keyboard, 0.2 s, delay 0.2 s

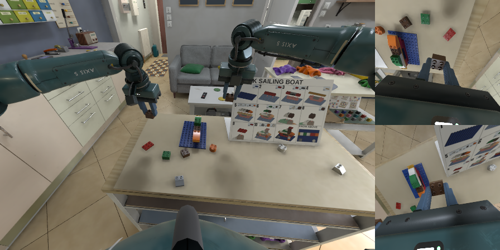R 167 253 480, 4 98 21, 97 1 -24, 30. L -146 301 437, 6 98 20, -97 1 24, 30. Base. Head 0 40. Camera 504, 0 64 76, 100 0 0

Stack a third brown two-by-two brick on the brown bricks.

R> x30 L> x30 B 2 -7 1.8
